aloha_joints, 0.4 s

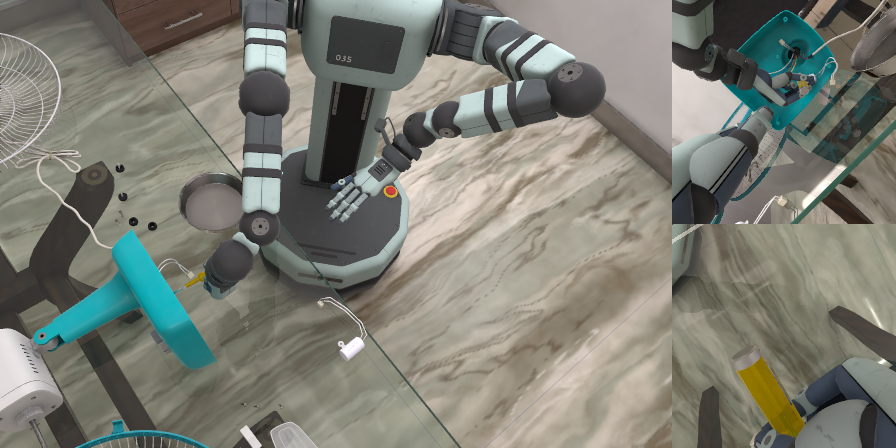R joints 101 -10 -1 41 36 -70 -74, 564 -232 58, -50 -67 -55, 38 40 -83, 0, tips 15 35 103, 15 42 104, 5 39 51, -9 36 47. L joints 121 33 44 144 15 49 -50, 386 36 101, 23 -18 -96, -74 60 -29, 24, tips 47 -87 62, 23 -122 80, 4 -126 89, -15 -121 82. Torso joints 638. Camera 1059 -27 1133, -51 3 -86, -13 99 11
[2.106, 0.574, 0.770, 2.515, 0.266, 0.853, -0.864, 0.30, 0.047, -0.087, 0.062, 0.023, -0.122, 0.080, 0.004, -0.126, 0.089, -0.015, -0.121, 0.082, 1.769, -0.182, -0.020, 0.712, 0.625, -1.213, -1.287, 0.00, 0.015, 0.035, 0.103, 0.015, 0.042, 0.104, 0.005, 0.039, 0.051, -0.009, 0.036, 0.047, 0.638]

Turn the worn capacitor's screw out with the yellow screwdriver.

[2.097, 0.576, 0.769, 2.514, 0.260, 0.857, -0.875, 0.30, 0.047, -0.087, 0.063, 0.023, -0.122, 0.080, 0.004, -0.129, 0.086, -0.015, -0.121, 0.082, 1.593, -0.237, -0.316, 0.443, 0.412, -1.499, -1.137, 0.00, 0.017, 0.064, 0.086, 0.020, 0.017, 0.088, 0.005, 0.038, 0.052, -0.009, 0.036, 0.047, 0.639]
